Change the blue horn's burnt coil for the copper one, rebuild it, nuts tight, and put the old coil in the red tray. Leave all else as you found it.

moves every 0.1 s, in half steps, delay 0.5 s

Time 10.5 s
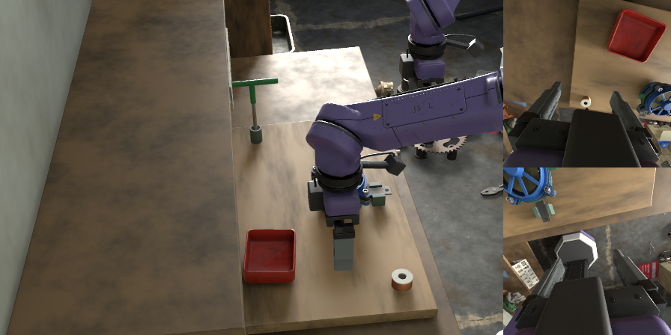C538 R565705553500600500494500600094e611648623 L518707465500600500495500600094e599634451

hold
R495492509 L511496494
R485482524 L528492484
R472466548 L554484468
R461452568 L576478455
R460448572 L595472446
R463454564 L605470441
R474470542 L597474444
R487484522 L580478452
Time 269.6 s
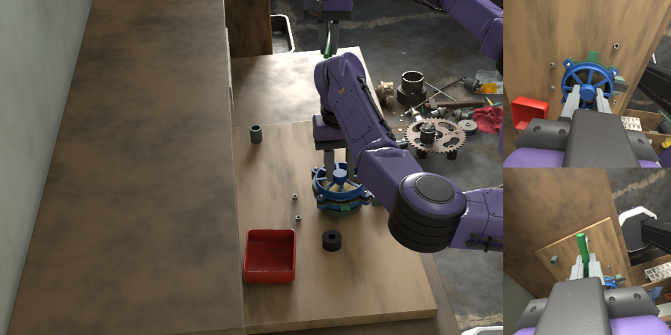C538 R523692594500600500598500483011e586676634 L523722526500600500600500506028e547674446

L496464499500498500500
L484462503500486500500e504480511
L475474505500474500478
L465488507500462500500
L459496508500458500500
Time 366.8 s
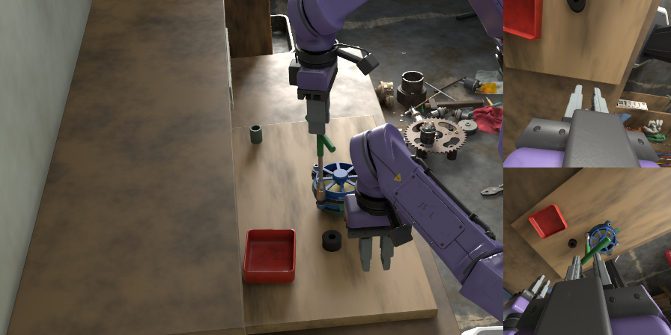C538 R513684515500600500516500599024e580626566 L532713459500600500600500505021e577671389

R500500500500362500500
R500500502500362500500e463542528
R500500500500362500500
R500500500500362500500
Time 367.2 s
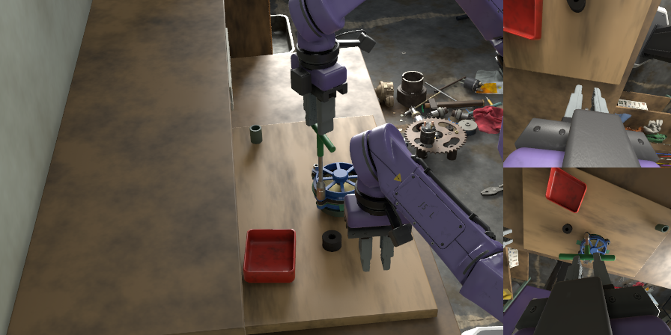C538 R514684515500600500437500578024e574630574 L532713459500600500600500505021e577671389

R500500500500364500500e465546517
R500500500500364500500
R500500500500362500500
R500500500500362500500e469552508
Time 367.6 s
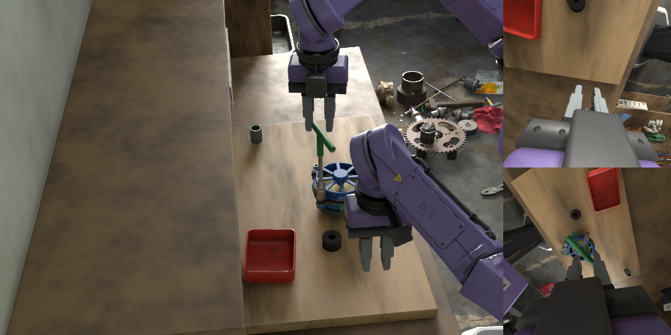C538 R514684515500600500400500505024e567637579 L532713459500600500600500505021e577671389

R500500500500362500500
R500502500500362500500
R500502500500362500500e473552499
R500502500500362500500
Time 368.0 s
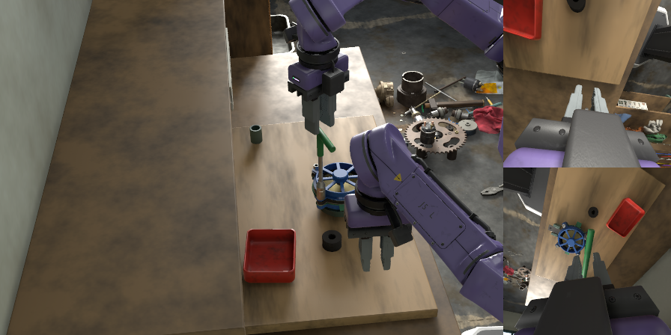C538 R514684515500600500429500430024e561645583 L532713459500600500600500505021e577671389

R500500500500362500500e485532497
R500500500500362500500e494516499
R502498500500362500500e500502500
R502500500500362500500
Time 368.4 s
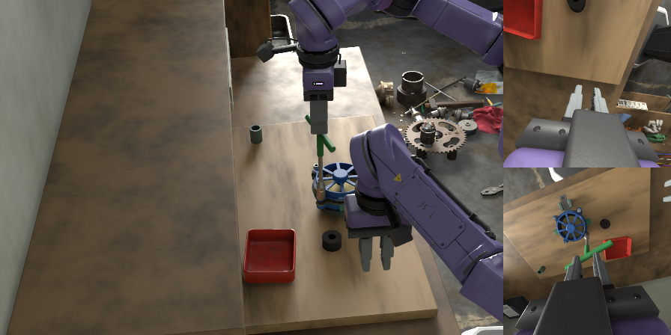C538 R513684515500600500505500400024e556653584 L532713459500600500600500505021e577671389

R502500500500362500500
R500500500500362498500
R500516500500388500500
R500544500500432500500
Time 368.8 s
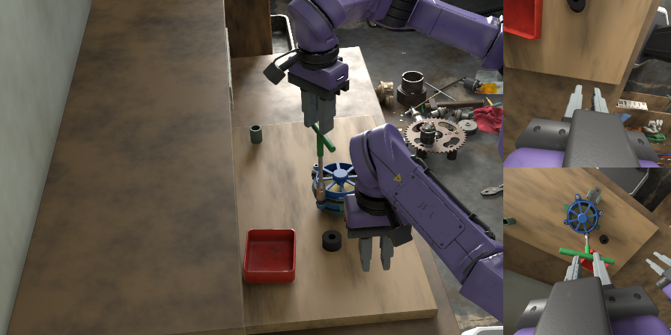C538 R513684515500600500578500437024e553660583 L532713459500600500600500505021e577671389

R500556500500474500500
R500540502
hold
hold
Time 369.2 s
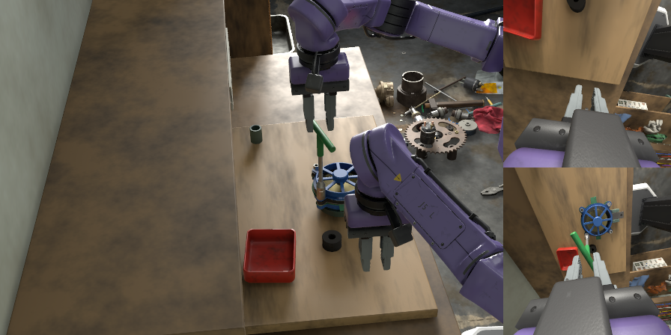C538 R514684515500600500599500515024e551664582 L532713459500600500600500505021e577671389

hold
hold
R500500500500500500476
hold
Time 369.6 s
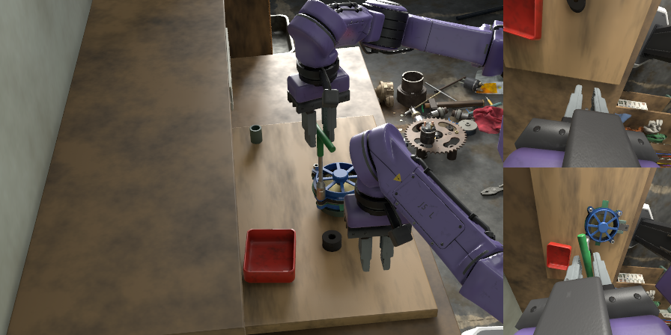C538 R513692515500600500594500535024e549672583 L532713459500600500600500505021e577671389

hold
hold
R500500500500508500500
R500500500500546500500
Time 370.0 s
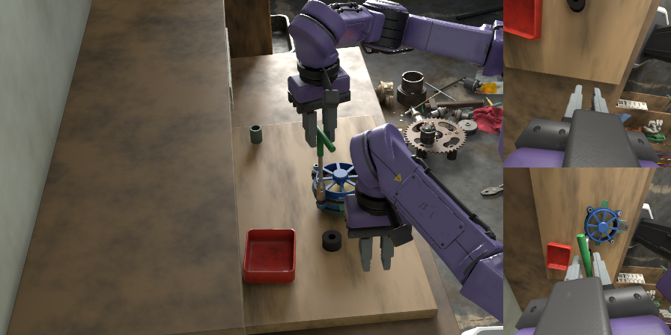C538 R514692515500600500594500534024e549672583 L532713459500600500600500505021e577671389

R500500500500592500500
R500500500500626500500e513458512
R500500500500636500500
R500500500500638500500
R500500500500638500500e522448508
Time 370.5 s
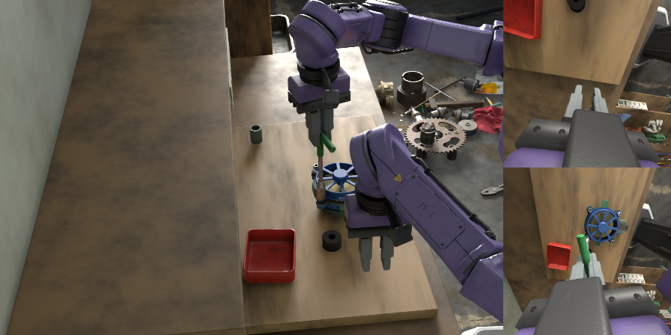C538 R514692515500600500594500534011e549672583 L532713459500600500600500505021e577671389

R500500500500638500500
R500500500500636500500
R498500500500638500500e524448497
R498500500502638500500
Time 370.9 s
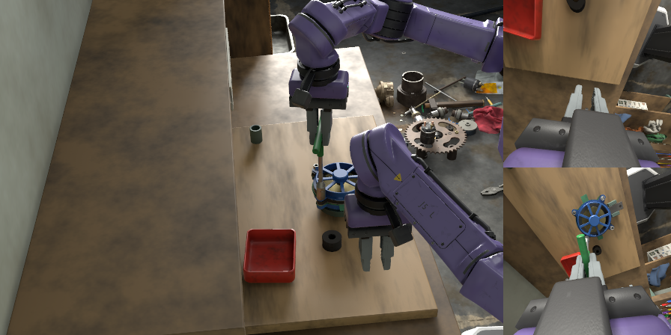C538 R514692515500600500596500471011e551666585 L532713459500600500600500505021e577671389

R500500500502638500500
R500500500502638500500e528450488
R500500500502638502500
R500500500502638500500
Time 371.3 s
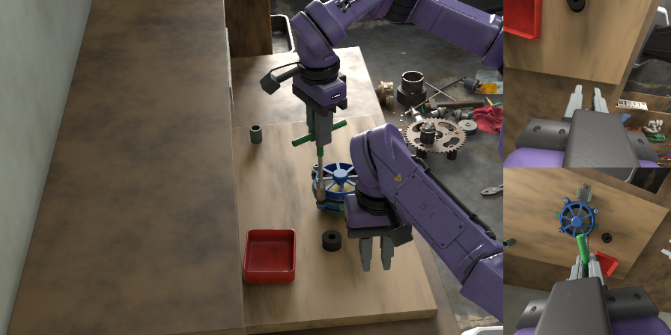C538 R514692515500600500542500409011e555656586 L532713459500600500600500505021e577672389

R500500500502636500500e533454479
R500500502502636500500
R500500502502638500500
R500500502502638500500e537460468
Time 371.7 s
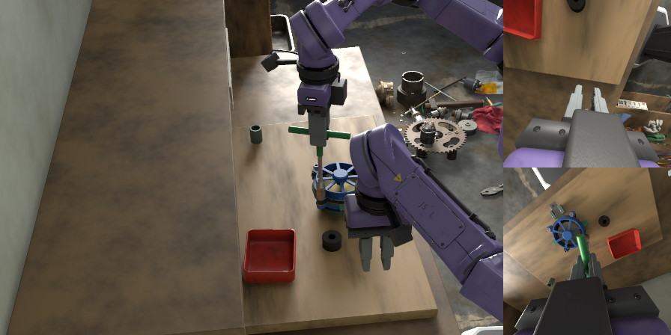C538 R514692515500600500461500408011e560647585 L532713459500600500600500505021e577671389

R500500500502638500500
R500500500502638500500
R500500500502638500500e537466460
R500500500502638500500
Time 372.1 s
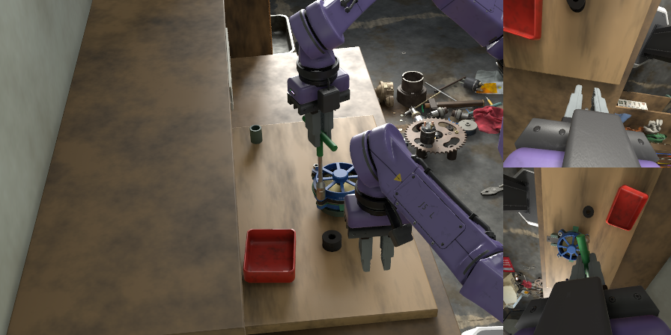C538 R514692515500600500406500467011e565639581 L532713459500600500600500505021e577671389

R500500500502638500500
R500500500500638500500
R500500500500638500500e537478452
R502500500502636502500
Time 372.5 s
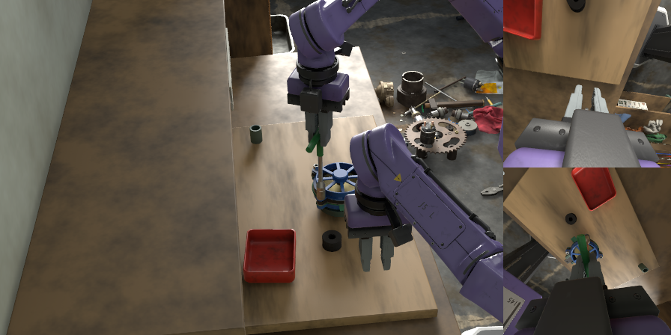C538 R513692515501600500412501548011e572632575 L532713459500600500600500505021e577671389

R500500500502636500500
R500500500502638500500e533490451
R500500500500638500500e520496467
R500500500500630502500e510498488
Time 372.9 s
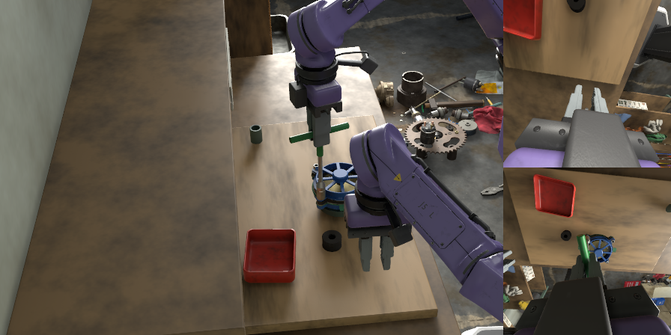C538 R513692515501600500478501597011e578627567 L532713459500600500600500505021e577671389

R500500500500592502500
hold
hold
hold
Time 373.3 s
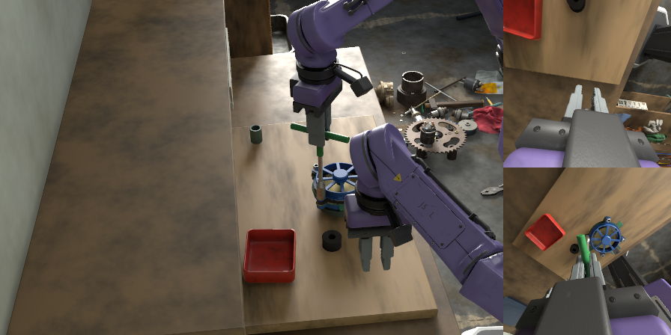C538 R513692515501600500557500582011e584624558 L532713459500600500600500505021e577671389

R500500500500500500500
hold
hold
R500500500500500500513
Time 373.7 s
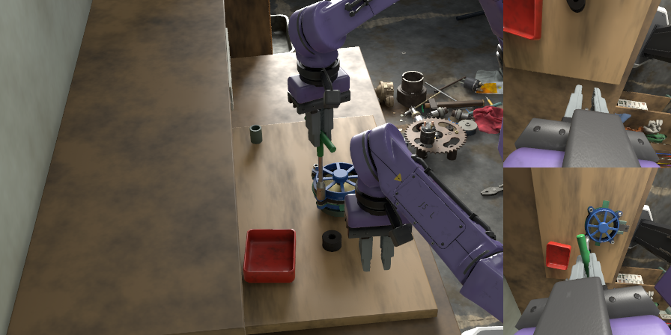C538 R514692515500600500594500535011e586624556 L532713459500600500600500505021e577671389

hold
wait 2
R500494502
R498470500
R498446500500492500500
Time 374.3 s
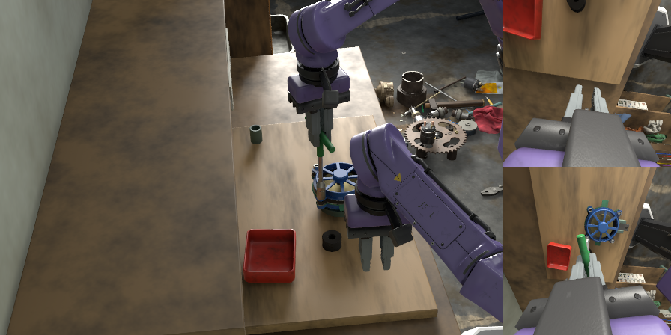C538 R514692515500600500594500534024e586624556 L532713459500600500600500505021e577671389

R498450500500454500500e489500525
R500472500500408500500e478504541
R500494500500374500500e467510551
R500502500500364500500
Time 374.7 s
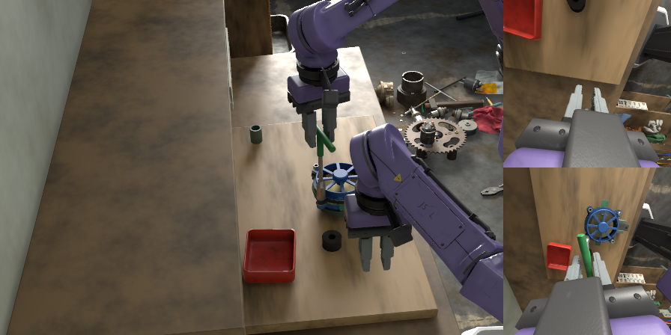C538 R514691515500600500594500534024e586624556 L532713459500600500600500505021e577671389

R500502500500362500500
R502500500500362500500
R500500500500362500500e462524546
R500500502500362500500
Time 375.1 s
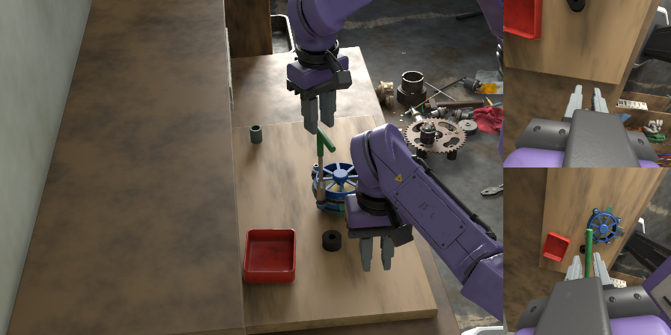C538 R513684515500600500584500555024e584624560 L532713459500600500600500505021e577671389

R500500502500362500500
R500500502500362500500e462534536
R500500500500362500500
R500500500500364500500
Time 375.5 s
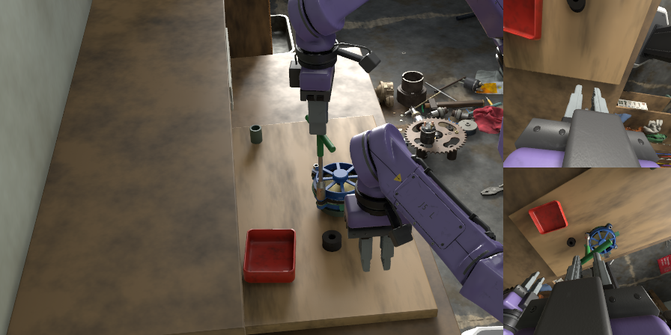C538 R513684515500600500505500600024e579627568 L532713459500600500600500505021e577671389

R500500500500364500500e460542526
R500500500500362500500
R500500500500362500500
R500502500500362500500e465546517
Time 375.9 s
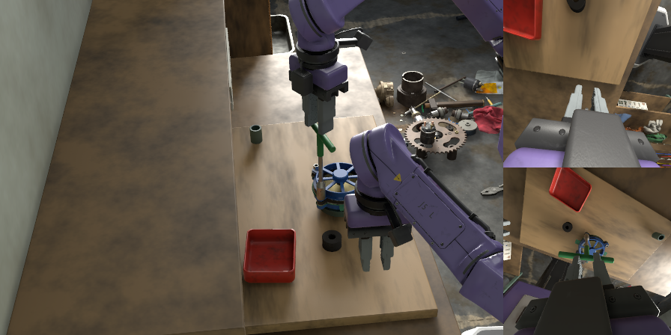C538 R513684515500600500429500571024e572631575 L532713459500600500600500505021e577671389

R500502500500362500500
R502502500500362500500e465552511
R500500500500362500500
R500500500500362500500e468552504
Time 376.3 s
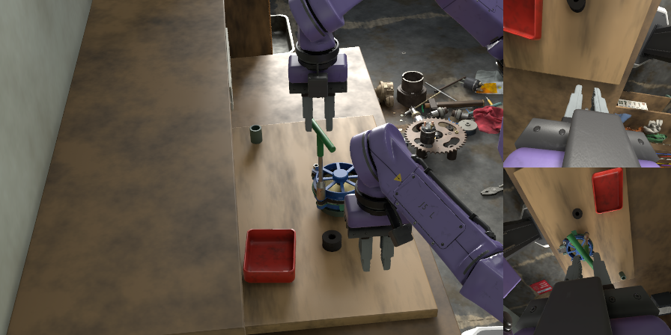C538 R513684515500600500400500495024e565639580 L532713459500600500600500505021e577671389

R500500500500362500500
R500500500500364500500
R500500500500364500500
R500500500500362500500e485534497
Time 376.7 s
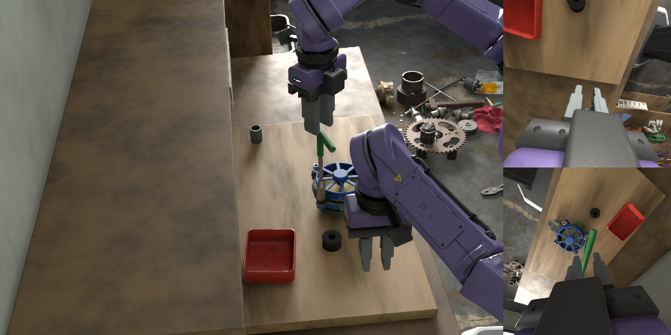C538 R513684515500600500437500422024e560647583 L532713459500600500600500505021e577671389

R502500500498362500500e492520500
R502500500498362500500e496510501
R500500500498362500500e498504500
R500500500500362500500
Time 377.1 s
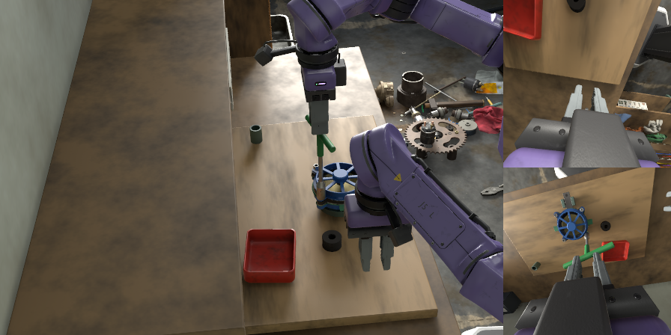C538 R513684515500600500515500401024e555655584 L532713459500600500600500505021e577671389

R500500500500362500500
R502504500500370500500
R500530500500408500500
R500554500
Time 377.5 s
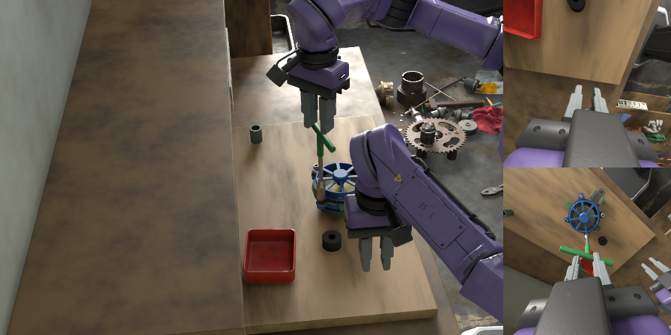C538 R513684515500600499584500445024e553660583 L532713459500600500600500505021e577671389

R500550500500488500500
hold
R500506502
hold
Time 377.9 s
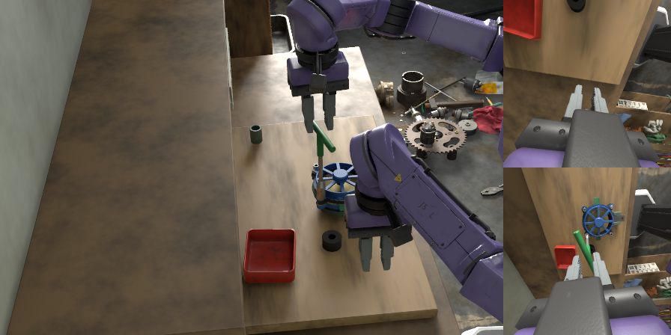C538 R513685515500600500597500523024e551664582 L532713459500600500600500505021e577671389

hold
R500500500500500500476
hold
hold
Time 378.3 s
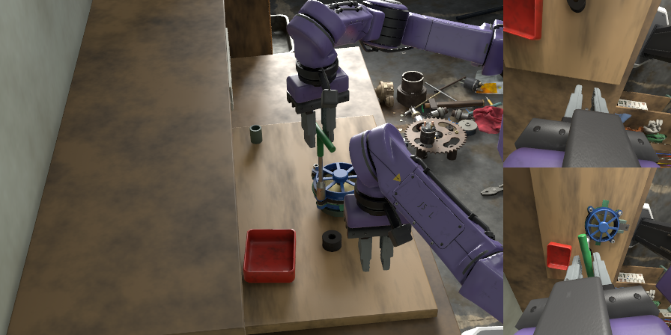C538 R513692515500600500594500534024e549671583 L532713459500600500600500505021e577671389

hold
R500500500500506500500
R500500500500540500500
R500500500500580500500
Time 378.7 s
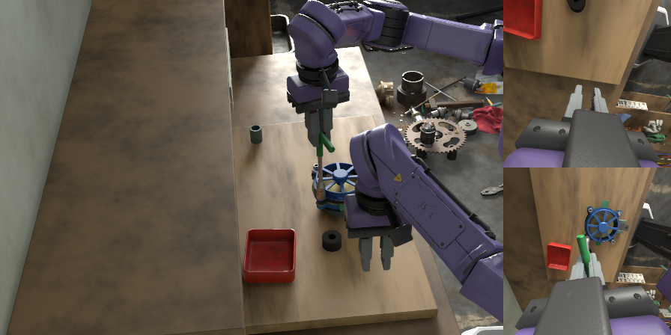C538 R513692515500600500594500534011e549671583 L532713459500600500600500505021e577671389

R500500500500610500500e513462512
R500500500500620500500
R500500500500620500500
R500500500500620500500e518456507
R500500500500620500500
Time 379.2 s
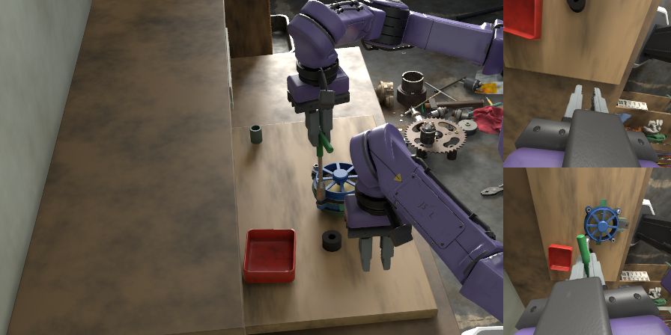C538 R513692515500600500597500522011e549671583 L532713459500600500600500505021e577671389

R500500498500620502500
R498500498500622502500e522454500
R498500498500614502500
R498500500500580500500
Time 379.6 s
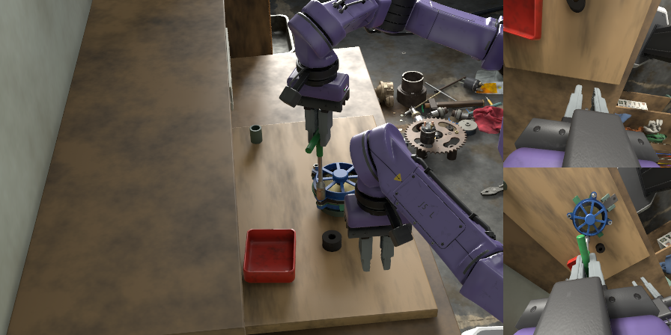C538 R513692516500600500588500453011e552663585 L532713459500600500600500505021e577671389

R498498500500542500500
hold
hold
hold
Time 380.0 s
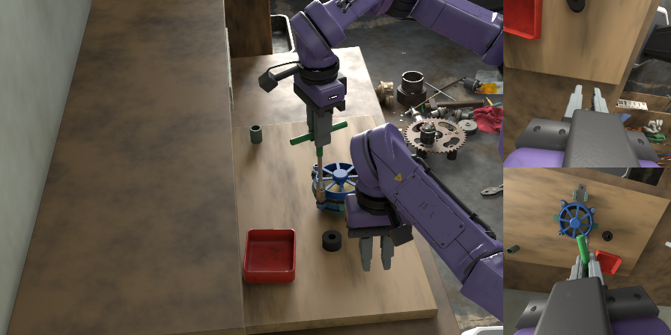C538 R514692515500600500534500406011e555655586 L532713459500600500600500505021e577671389

R500500500500522502500
R500500500500544502500
R500498500500560502500e511480496
R498500500500562500500
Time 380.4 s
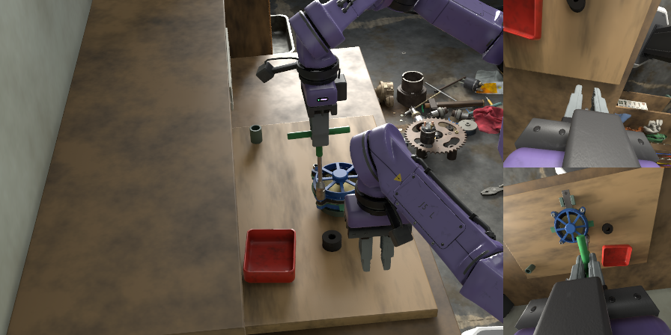C538 R513692515500600500509500400011e557651585 L532713459500600500600500505021e577671389

R498500500500544500500
hold
hold
hold
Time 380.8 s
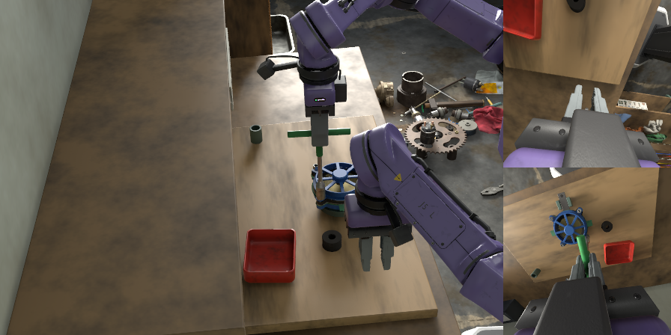C538 R514692515500600500494500400011e558650585 L532713459500600500600500505021e577671389

R498500500500522500500
R498500500500536500500
R498500500500536500500
hold
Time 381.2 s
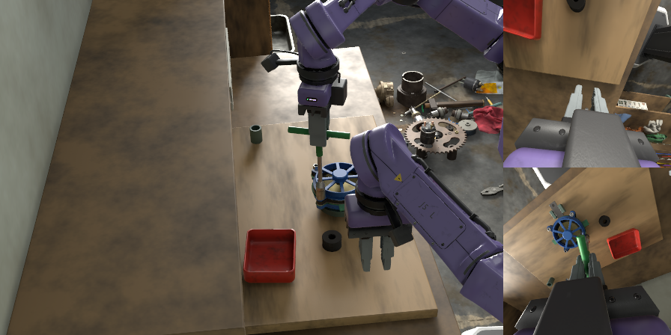C538 R513692515500600500471500404011e559648585 L532713459500600500600500505021e577671389

hold
hold
R500500500500478502500
R500500500500458502500
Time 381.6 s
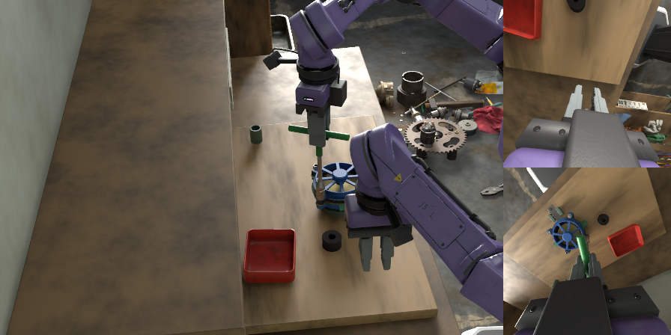C538 R513692515500600500460500408011e560647584 L532713459500600500600500505021e577671389

R498500500500456502500
R498498502
R498490500
R500482500e500498498
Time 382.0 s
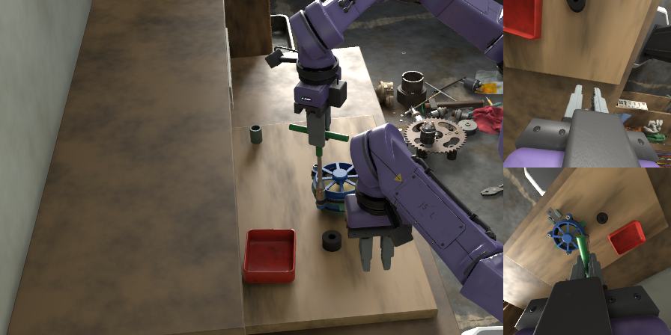C538 R513692515500600500456500410011e561646584 L532713459500600500600500505021e577671389

R500474500
R500474500
hold
R500490500
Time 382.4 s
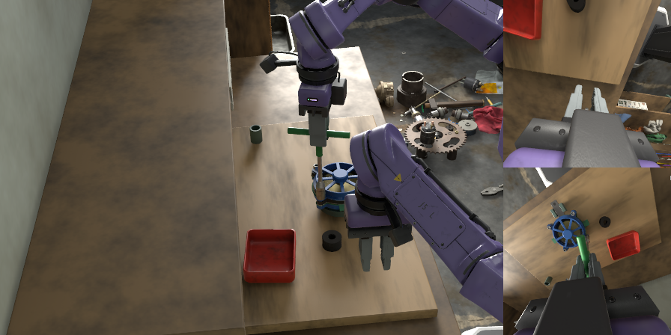C538 R513692515500600500476500403011e560647584 L532713459500600500600500505021e577671389

R500496500
hold
hold
R514488499500502502500
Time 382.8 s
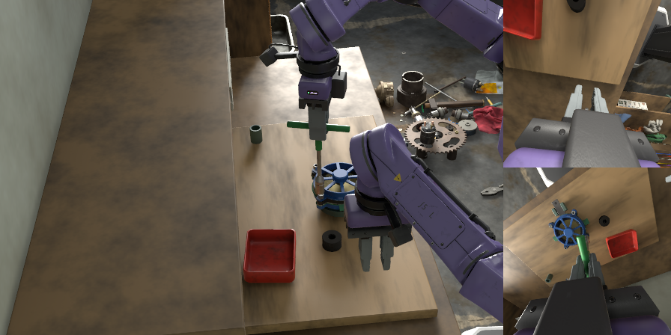C538 R513688515499600500476500403011e560647584 L532713459500600500600500505021e577671389

R530478498501504506500
R564478493505510513500
R592486492506516519500
R615494491507520523500e551452531
